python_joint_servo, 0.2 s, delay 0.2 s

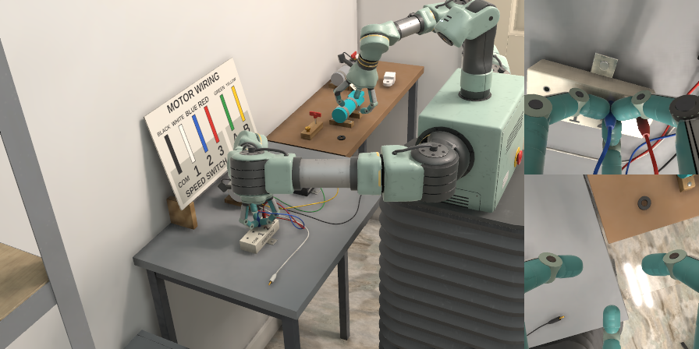R joints 117 64 -112 124 -128 96 -12, 464 -338 190, 33 -10 -94, -70 -69 -17, 60, tips 0 -37 139, 33 19 140, -33 19 139. L joints 92 28 -109 90 -113 86 -6, 532 140 36, 0 0 -100, 74 -68 0, 4, tips 0 9 132, 10 -5 132, -9 -5 132. Torso joints 384. Base. Camera -302 1339 1076, 48 -71 -52, -86 -51 -9
right.servo_j([2.039, 1.118, -1.962, 2.171, -2.236, 1.674, -0.212])
right.gripper.move(0.060)
right.move_thumb(0.000, -0.037, 0.139)
right.move_index(0.033, 0.019, 0.140)
right.move_middle(-0.033, 0.019, 0.139)
left.servo_j([1.600, 0.482, -1.896, 1.568, -1.979, 1.493, -0.097])
left.gripper.move(0.004)
left.move_thumb(0.000, 0.009, 0.132)
left.move_index(0.010, -0.005, 0.132)
left.move_middle(-0.009, -0.005, 0.132)
torso.move(0.384)
base.move(0.000, 0.000, 0.000)

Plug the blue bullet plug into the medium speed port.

right.servo_j([2.043, 1.122, -1.962, 2.178, -2.237, 1.677, -0.210])
right.gripper.move(0.059)
right.move_middle(-0.033, 0.019, 0.140)
left.servo_j([1.606, 0.486, -1.896, 1.580, -1.979, 1.496, -0.093])
left.gripper.move(0.012)
left.move_thumb(0.000, -0.010, 0.117)
left.move_index(-0.015, 0.008, 0.108)
left.move_middle(0.015, 0.008, 0.108)
